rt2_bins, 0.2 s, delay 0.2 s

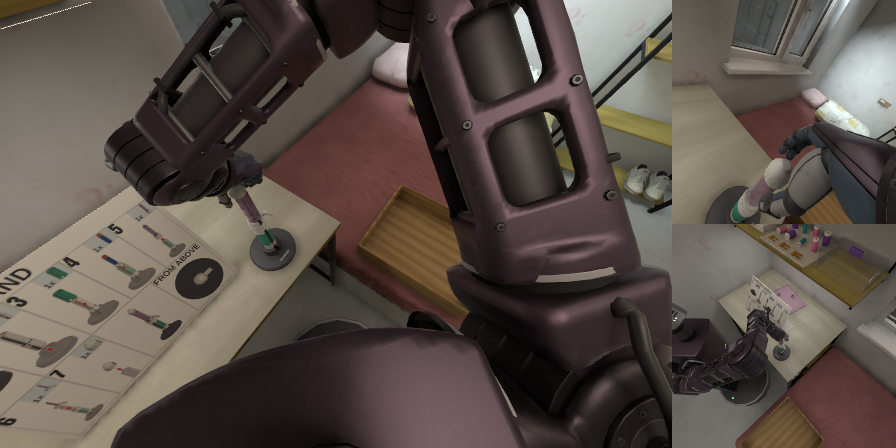R 409 109 1034, 10 18 -98, 88 -48 0, 53, tips 13 6 104, 20 71 105, 5 71 105, -8 34 51, -18 34 46. Base. Camera 116 -14 1359, 49 -10 -87, -20 -98 0

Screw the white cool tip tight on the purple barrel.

0 124 122 129 128 128 128 96 128 128 128 128 128 128 128 128 128 128 128 128 128 127 129 128 128 128
